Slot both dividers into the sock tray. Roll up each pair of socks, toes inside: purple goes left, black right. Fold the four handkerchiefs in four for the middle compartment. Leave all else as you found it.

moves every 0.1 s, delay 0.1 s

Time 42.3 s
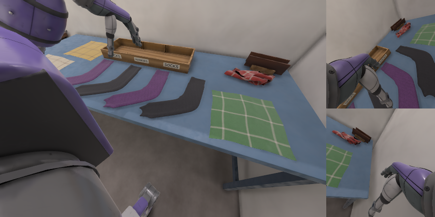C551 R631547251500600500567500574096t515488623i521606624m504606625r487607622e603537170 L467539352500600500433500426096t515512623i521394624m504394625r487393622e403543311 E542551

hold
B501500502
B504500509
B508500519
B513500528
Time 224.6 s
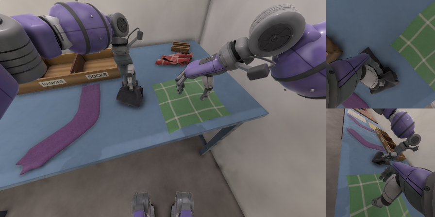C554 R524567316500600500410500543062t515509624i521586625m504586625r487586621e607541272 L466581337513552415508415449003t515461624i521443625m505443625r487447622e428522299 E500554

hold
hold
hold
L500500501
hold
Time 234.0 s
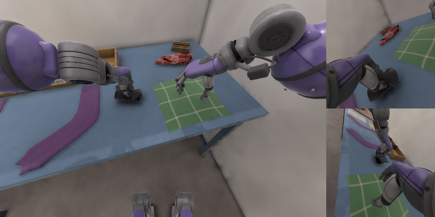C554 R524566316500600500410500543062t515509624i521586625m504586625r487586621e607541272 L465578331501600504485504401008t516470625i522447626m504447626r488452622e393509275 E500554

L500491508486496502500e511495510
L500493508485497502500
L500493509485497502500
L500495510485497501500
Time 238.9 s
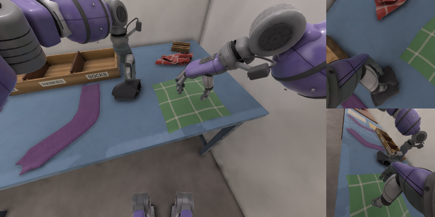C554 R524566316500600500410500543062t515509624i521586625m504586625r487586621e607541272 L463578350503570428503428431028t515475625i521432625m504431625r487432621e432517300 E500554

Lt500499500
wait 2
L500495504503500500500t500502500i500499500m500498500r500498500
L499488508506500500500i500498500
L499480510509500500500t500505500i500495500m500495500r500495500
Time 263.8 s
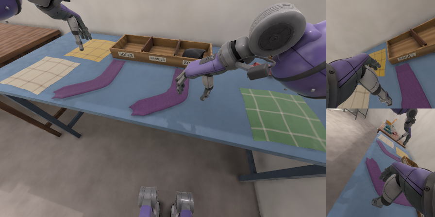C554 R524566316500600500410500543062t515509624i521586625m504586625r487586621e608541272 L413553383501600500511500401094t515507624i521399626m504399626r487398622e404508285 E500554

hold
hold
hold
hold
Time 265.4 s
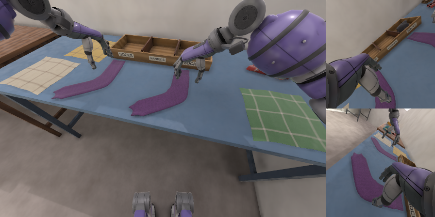C554 R524568342499600499408500538061t515509624i521585625m504585625r487586621e595542284 L441560354500600500453500412080t515501625i521405627m504406625r488406622e389512270 E500554

R500501526501499499500r500499500 L529508471499517499500t500498500i500498499m500504500r500504500
R500501526501498499500i500499500 L529507470500518500500t500498499i500508499m500505500e497502496
R500501526501498500500 L529508470500518500500i500509499m500505500r500505500e498500497
R500501527 L529508471499518500500t500498499i500507499m500504500r500503500
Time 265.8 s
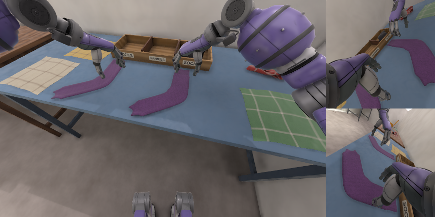C554 R524568353500600500407500536060t515509624i521584625m504585625r487585621e587541289 L453563341500600501431500427073t515497624i521409625m504410625r488410622e387512268 E500554

R500501527500499500500t500501500 L530507471499518500500t500495500i500504500m500504500r500504500
R500501527500498500500m500499500 L530508470499518499500t500497500i500501500m500501500
R499501527 L529508471500517499500t500492500i500504500m500502500r500503500
R499501525501499499500 L527507473500516500500t500499500i501500500m500501500
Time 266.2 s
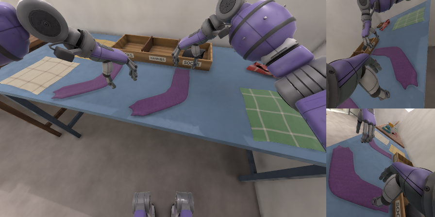C554 R524569365499600499406500534059t515510624i521584625m504584625r487585621e577538295 L466566328500600500414500448065t515492624i521413625m504413625r488414622e388514270 E500554

R500501523501499499500 L525506475499515500500t500495500i500503500m500502500r500502500
R501500518501499500500 L519505481499512500500t500499500m500502500e505497506
R500500512 L513504487500508500500t500496500m500501500e504498505
R500500506 L507501493500504499500t500501500i500502500m500502500e502499502
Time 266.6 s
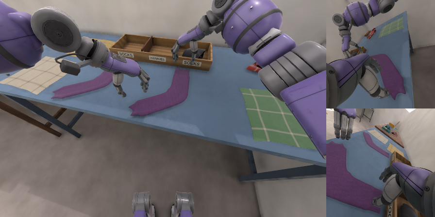C554 R524569373500600500405500533059t515510624i521584625m504584625r487585621e568534299 L475568320499600500406500465059t515489624i521415625m504415625r488416622e390514272 E500554

Le500500500
hold
hold
hold
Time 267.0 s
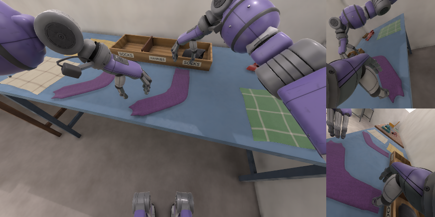C554 R524569373500600500405500533059t515510624i521584625m504584625r487585621e567534299 L475569319500600500406500466058t515490624i521417625m504416625r488416622e390514273 E500554

R501506501i500499500m500499500r500499500 L500506500
R502513502t500501500i500498500m500498500r500498500 L502514500
R502521503500499500500t500504500i500498500 L503521500
R503525503t500502500r500498500 L504525499500499501500
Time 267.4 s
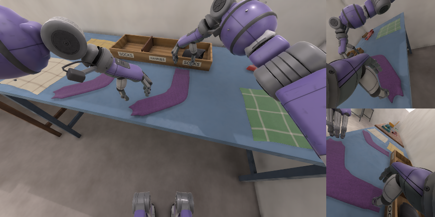C554 R524573374500600500405500533057t515510624i521583625m504583625r487584621e567535299 L476573319500600500406500466058t515490624i521417625m504417625r488416622e390515273 E500554

R503526504t500504500i500498500m500499500 L504527499
R503525504t500501500i500499500 L504526500t500499500
R502520503500499499500t500499500 L503520500
R501514502 L502513500500499500500
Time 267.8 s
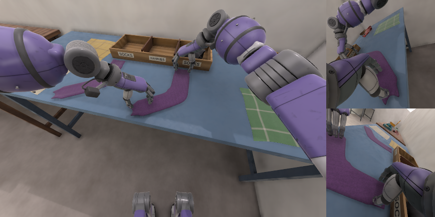C554 R526585376500600500405500531053t515513624i521581625m504582625r487582621e563539299 L477585319499600500406499465058t515489624i521417625m504417625r488416622e392520276 E500554

R501506501t500499500 L501506500
hold
R500500500
hold
hold
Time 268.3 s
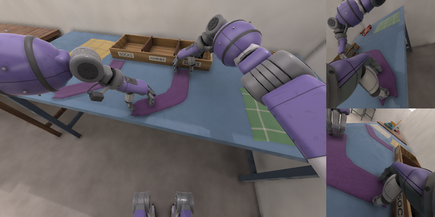C554 R526586376501600500405501531054t515512624i521581625m504582625r487582621e562539300 L478586319499600500407499464058t515489624i521417625m504417625r488416622e392521276 E500554

R500502500 L500501500
R500503500 L500503500
R500504500 L500504500
R500503500 L500504500
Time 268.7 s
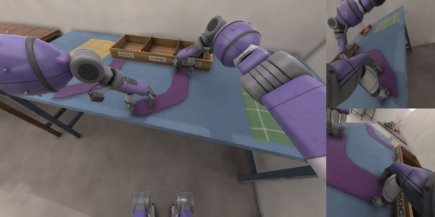C554 R526587376501600500405501531054t515512624i521581625m504582625r487582621e562539300 L478587319499600500407499464058t515489624i521417625m504417625r488416622e392521276 E500554

R500503500 L500504500
R500504500t500503500i500497500m500497500r500497500 L500503500t500497500i500503500m500503500r500503500
R500505500t500505500m500498500r500494500 L501503500t500495500m500501500r500506500
Rt501514498i500492499m500496499r500494500 L502503501t500486499i500508500m500504500r500506500
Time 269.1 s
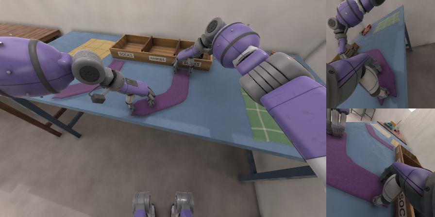C554 R526588376500600500405500531052t515514624i521580625m504581625r487580621e561540300 L478588319500600500407500464055t515488624i521418625m504418625r488418622e392522277 E500554

Rt501522496i500487498m500493499r500495500 L503503501t501478497i500513499m500506500r500505500
Rt501522495i500486498m500492499r500496500 L503503501t501478495i500514498m500508499r500504500
Rt501516496i500489498m500492499r500495500 L502504501t501483496i500514498m500509499r500506500
R501504499t501510498i500491499m500492500r500493500 L502503501t501489497i500511498m500509499r500508500
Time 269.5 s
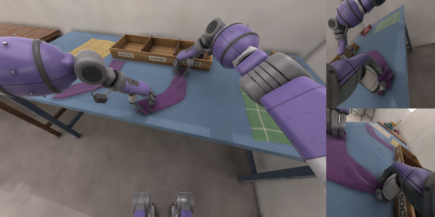C554 R526589376500600500405500531016t516538620i521566623m504572624r487573621e561540300 L479588320500600500407500464018t516463620i521432624m504427624r488425622e393522278 E500554

R501504500t500506499i500493499m500494500r500493500 L502503501t501493499i500509499m500507500r500507500
R502504500t500505499i500493499m500494500r500494500 L503503501t500494499i500508499m500506500r500507500
Rt500505499i500493499m500495500r500495500 L503503501t500495499i500507499m500505500r500506500
Rt500505498m500496500r500496500 L502503501t500495499i500506499m500504500r500505500
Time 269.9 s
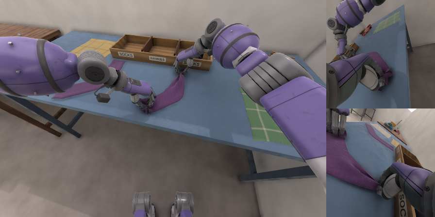C554 R526589376500600500405500531004t517543620i521560623m504564623r488565621e561540300 L481589320500600500407500464004t517457620i521440623m504436623r488435622e395522279 E500554

R501505500t500507498i499494499m500496500r500496500 L502504501t501493498i500506499m500504500r500505500
Ri499493499m500496500r500496500 L503504501i500506499m500503500
Rt500508498 L503504501t501491497i500507498m500503500r500503500
R502505500t501509497i500492498m500496500r500497500 L503504501i500507498m500503500r500503500
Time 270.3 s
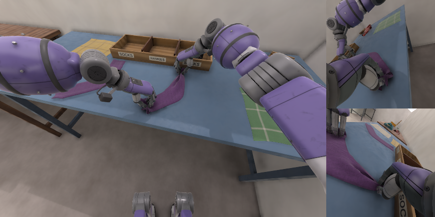C554 R526589376500600500405500531002t517543620i520559624m504560623r488560622e561540300 L482589321500600500407500464001t517457620i521442623m504440623r488439622e395522280 E500554

Rt501510496i500492497m500496499r500497500 L504504502t501490496i499508498
Rt501511496i500491497m500496499r500497500 L504504502t501489496m500502500r500502500
R501505500m500496499 L503504501t501488496m500503500r500502500
Ri500490497 L503504501i500509497m500503499
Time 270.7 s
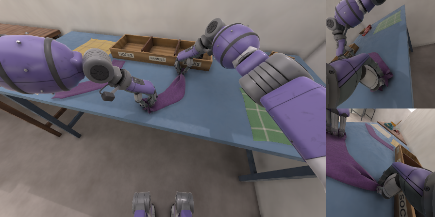C554 R526588376500600500405500531001t517543621i521559624m504559624r488557622e561540300 L483588321500600500407500464000t516457621i520442624m504442624r488443622e397522281 E500554

Rr500499500 L502504501t501487495r500502500
Rt501512496m500496499 Li500510497m500503499
R501505500t500512495r500499500 L500503500
Ri499489497m500495499r500499500 Lt501486495r500501500
Rt500513495r500499500 Li500510496
Ri499488496r500499500 Li500511496m500504499r500501500
Rt501514494m501495498r500498500 Lt501486494r500501500
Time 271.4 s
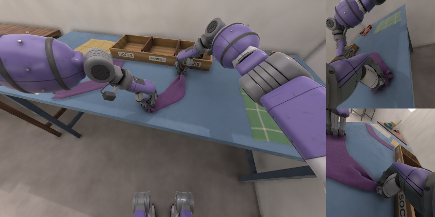C554 R526588376500600500405500531000t517543622i521558625m504557625r488554622e561540300 L484588321500600500407500464000t517457622i522442625m504444624r488446622e397522281 E500554

Rt501515494i500488496 Lt501485494i499512496r500501500
R502504500 L501503500r500501500
R502499499m500495498 L501498499m501504499
R501493498499501500500m500494498 L501491499m501504498r500501500
R500484498i499487495r500499500 L502483498t501484493i499513495m500505498r500501500
R501477497500501500500 L502477497r500501500
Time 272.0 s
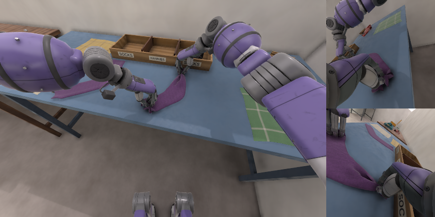C554 R526586375500600499405500532000t517543622i522558625m504557625r488553622e563539299 L484585321499600500407499464000t517457622i521442625m504444624r488447622e397521281 E500554

R501474495500502500500t500516493i498486495 L502475496500500499500
R502475493500502500500 L503474494500499499500r500501500
R502476492500502500500 L503476493500498500500i499514495e498485497
R502476492500502500500m500494497 L502476493500498500500
